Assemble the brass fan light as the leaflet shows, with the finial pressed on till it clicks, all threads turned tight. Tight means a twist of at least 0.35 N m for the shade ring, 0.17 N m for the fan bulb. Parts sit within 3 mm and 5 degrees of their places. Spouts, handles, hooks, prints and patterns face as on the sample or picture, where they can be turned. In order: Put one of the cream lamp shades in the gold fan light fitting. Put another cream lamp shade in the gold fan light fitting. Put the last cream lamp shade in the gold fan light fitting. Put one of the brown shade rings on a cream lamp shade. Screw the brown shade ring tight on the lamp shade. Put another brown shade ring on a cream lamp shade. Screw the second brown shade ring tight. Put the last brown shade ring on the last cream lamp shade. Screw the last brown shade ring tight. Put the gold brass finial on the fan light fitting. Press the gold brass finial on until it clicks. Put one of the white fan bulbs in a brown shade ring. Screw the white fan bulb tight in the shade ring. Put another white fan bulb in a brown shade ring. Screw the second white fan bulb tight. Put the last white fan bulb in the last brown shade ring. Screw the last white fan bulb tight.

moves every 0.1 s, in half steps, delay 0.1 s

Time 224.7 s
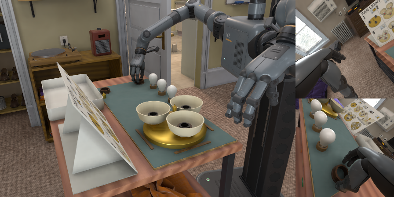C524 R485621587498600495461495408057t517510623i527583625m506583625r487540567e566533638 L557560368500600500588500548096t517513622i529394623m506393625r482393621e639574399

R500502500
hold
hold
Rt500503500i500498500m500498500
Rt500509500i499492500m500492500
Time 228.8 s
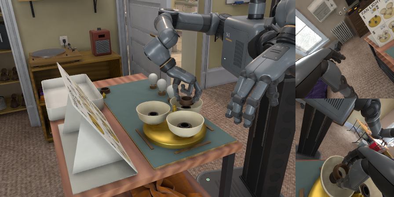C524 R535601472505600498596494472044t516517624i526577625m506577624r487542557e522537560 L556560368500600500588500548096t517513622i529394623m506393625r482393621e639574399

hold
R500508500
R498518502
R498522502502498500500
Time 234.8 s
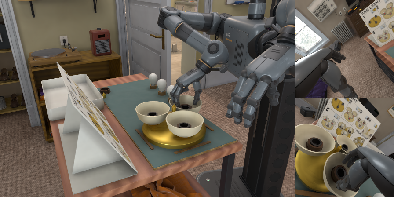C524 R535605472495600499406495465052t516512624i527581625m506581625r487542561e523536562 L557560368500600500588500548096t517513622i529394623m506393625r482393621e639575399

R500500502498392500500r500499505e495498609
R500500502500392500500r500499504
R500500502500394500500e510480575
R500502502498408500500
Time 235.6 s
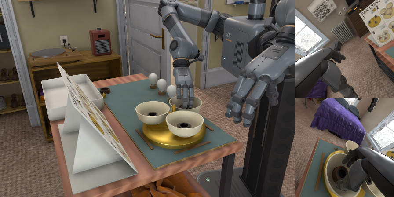C524 R535605472501600496510496401052t516512624i527581625m506581625r487541567e526523581 L557559368500600500588500548096t517513622i529394623m506393625r482393621e639575399

R498498498500448502500e484552501
R500500502500448500500e476592510
R497500504500438500500e476610495
R500500502500418500500
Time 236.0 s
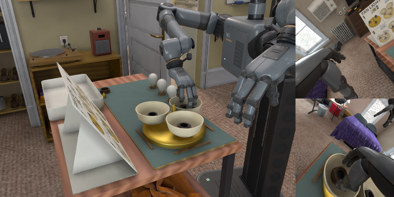C524 R535605472502600496548495413052t516512624i527581625m506581625r487541567e522539581 L557559369500600500588500548096t517513622i529394623m506393625r482393621e639575399

R500500500500400500500
R500500498502392500500
R500500498502392500500e507526391
R500500498502392500500
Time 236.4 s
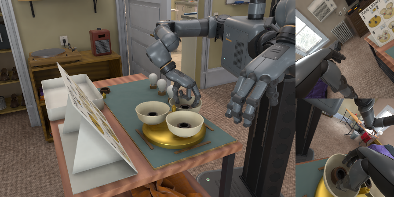C524 R535605472505600498595494470052t516512624i527581625m506581625r487541567e521552563 L557560368500600500588500548096t517513622i529394623m506393625r482393621e639575399

R500500498502392502500e527488383
R500500498502390502500e534474387
R500504500501400504500e537462403
R500512500501420504500e534464429
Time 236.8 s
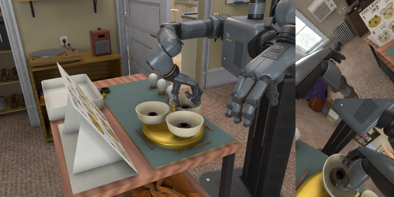C524 R535605472506600502589494545052t516512624i527581625m506581625r487541567e528548541 L557560368500600500588500548096t517513622i529394623m506393625r482393621e639574399

R498518500501446504500e526474450
R498522502502472502500e516486471
R498520502e508494489
hold
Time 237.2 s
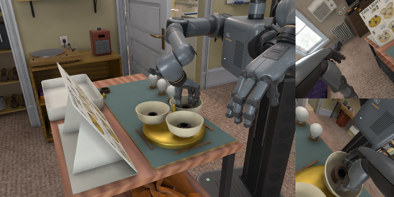C524 R535609472504600504574494567053t516511624i527581625m506581625r487541567e531545534 L557560368500600500588500548096t517513622i529394623m506393625r482393621e639574399

Rt501502500
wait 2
Rt501502500
Rt501503500e495522503
Re493536507
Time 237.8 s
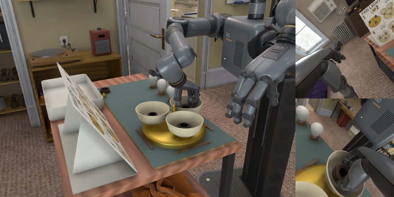C524 R535609472504600504575495566053t516511624i527581625m506581625r487541567e531546535 L557560368500600500588500548096t517513622i529394623m506393625r482393621e639575399

Rt501501500i500495500m500495500e494532509
R500500502500502500500t501500500i499489500m500489500
R500500502500504500500t500505500i500499500m500499500e496512509
R500500502500508500500t501512499i500500499m500499499r500500498e497510507
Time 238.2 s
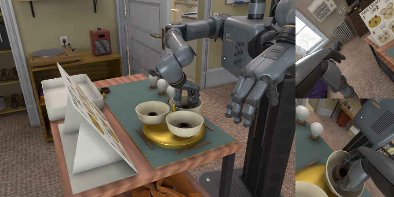C524 R535609472504600504575494566047t517511624i526575625m506574625r487541567e530551536 L557560368500600500588500548096t517513622i529394623m506393625r482393621e639575399

R500500502500518500500t502520498i500497499m500497498r500500497
R502500502500536500500t502521497i500494499m500494498r500500497
R503500505500560500500t502522496i499491499m500492498r500500497
R503500505500582500500t502522496i499490499m500491498r500500497e467502573
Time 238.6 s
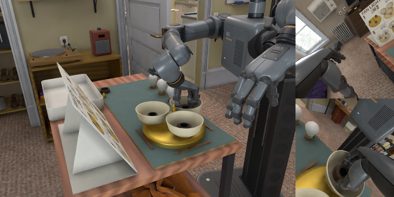C524 R534609472504600503587495550044t516515624i526576624m506575624r487541564e528553541 L557560368500600500588500548096t517513622i529394623m506393625r482393621e639574399

R501500504498596500500r500500497
R501500504498602498500i499491499m500492498r500500497e469498604
R501500504498604498500
R501500504500604498500r500501497e484478605
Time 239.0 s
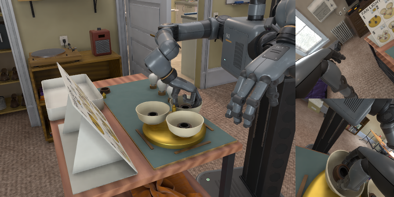C524 R535609472505600499598495482044t515515623i526576625m506575624r487541560e521552561 L556559368500600500588500548096t517513622i529394623m506393625r482393621e639574399

R501500504500602498500
R502500502498600500500e502444586
R502500502498592500500t505521497m500490498r500501499
R501500504498574500500
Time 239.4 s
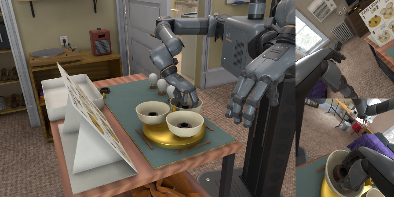C524 R535610472503600496561496421044t515516623i526576625m506576624r487542557e521541578 L557560368500600500588500548096t517513622i529394623m506393625r482393621e639575399

R502500502498558500500
R502500502500552500500e517424505
R502498502500550500500
R504498503500552498500
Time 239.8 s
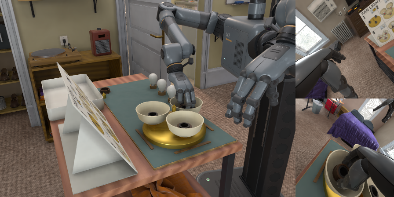C524 R534610472501600495521495402043t517516624i526577625m506576625r486543557e524528580 L557560368500600500588500548096t517513622i529394623m506393625r482393621e639575399

R504496503498552498500
R502496502498554500500e490546518
R502496500500566500500
R502494498500584500500
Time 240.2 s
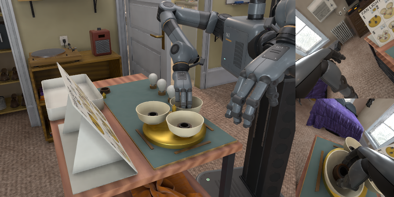C524 R534610472499600496482495402043t517517624i526577625m506576625r486543557e523536583 L556560368500600500588500548096t517513622i529394623m506393625r482393621e639574399

R500494498498598500500t501519496i499488498e488540457
R500494498498602502500
R501494496500602502500e498514406
R501494496500602500500
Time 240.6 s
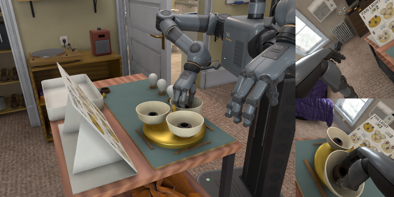C524 R535610472497600497423495437044t516516624i526576625m506576625r486543557e521543569 L557560368500600500588500548096t517513622i529394623m506393625r482393621e639574399

R500494498500602500500e514518395
R500496498502602500500e523496394
R502496500502590500500e531460404
R502494500502566500500e530446430
